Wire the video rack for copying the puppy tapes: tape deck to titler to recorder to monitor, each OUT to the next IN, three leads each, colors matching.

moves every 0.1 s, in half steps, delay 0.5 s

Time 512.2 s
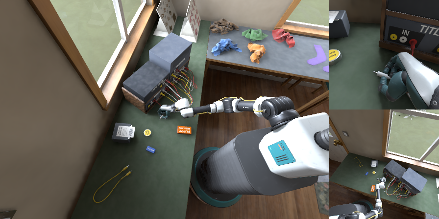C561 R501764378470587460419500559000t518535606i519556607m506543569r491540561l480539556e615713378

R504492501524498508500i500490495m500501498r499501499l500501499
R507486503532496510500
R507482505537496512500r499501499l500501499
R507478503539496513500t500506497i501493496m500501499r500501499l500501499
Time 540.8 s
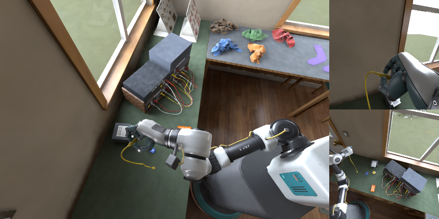C561 R474625287434572480439464571001t518535606i519557608m507545563r490543555l478542551e553673278

hold
E506500
E526498
E558496
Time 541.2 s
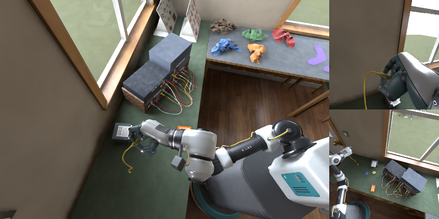C561 R477624286433571480440464571001t518535606i519557608m507545563r490543555l478542551e553672278

E593493
E622491
E639490
E642489
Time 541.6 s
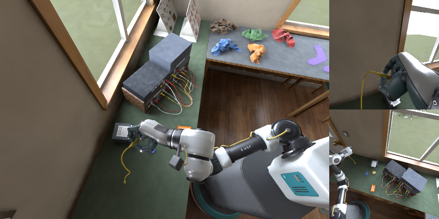C561 R476624286433572480440464571001t518535606i519557608m507545563r490543555l478542551e553672278

E631490
E607492
E571495
hold
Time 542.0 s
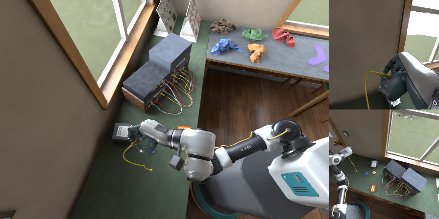C561 R476624286433572480440464571001t518535606i519557608m507545563r490543555l478542551e553672278

hold
hold
hold
hold
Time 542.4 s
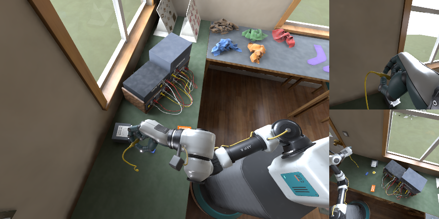C561 R476624286433572480440464571001t518535606i519557608m507545563r490543555l478542551e553672278

hold
hold
hold
hold
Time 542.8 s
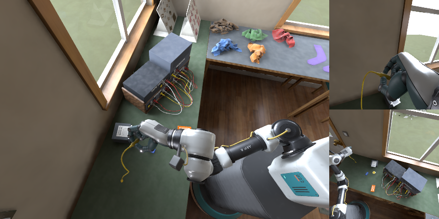C561 R476624286433572480440464571001t518535606i519557608m507545563r490543555l478542551e553672278

hold
hold
hold
hold
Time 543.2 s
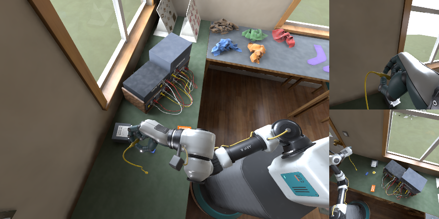C561 R476624286433572480440464571001t518535606i519557608m507545563r490543555l478542551e553672278

hold
hold
hold
hold
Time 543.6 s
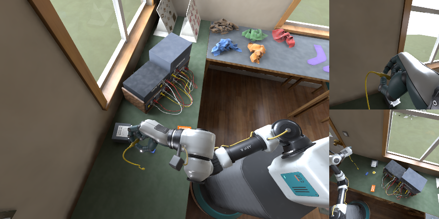C561 R476624286433572480440464571001t518535606i519557608m507545563r490543555l478542551e553672278

hold
hold
hold
hold
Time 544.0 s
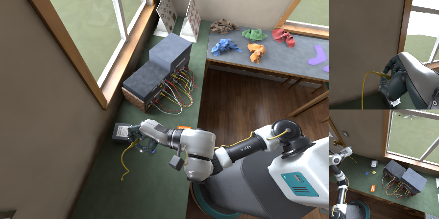C561 R476624286433572480440464571001t518535606i519557608m507545563r490543555l478542551e553672278

hold
hold
hold
hold
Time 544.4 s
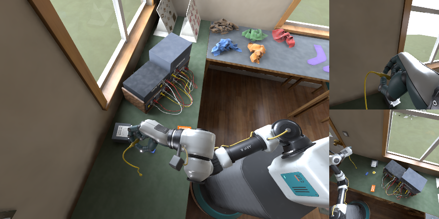C561 R476624286433572480440464571001t518535606i519557608m507545563r490543555l478542551e553672278

hold
hold
hold
hold
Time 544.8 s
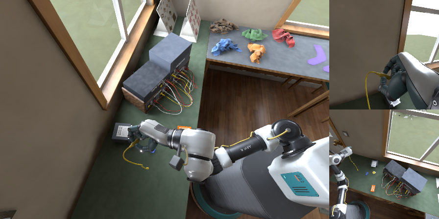C561 R476624286433572480440464571001t518535606i519557608m507545563r490543555l478542551e553672278

R494496477499502494500
R483496450498506489500
R469494417500504490500
R462496399502498498500
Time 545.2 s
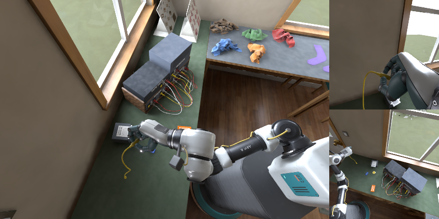C561 R476624286433572480440464571001t518535606i519557608m507545563r490543555l478542551e553672278

R458502388502488511500
R465512394501480518500
R486540422500480520500t502508496i502493496
R512564459497486516500t502509496i502491495
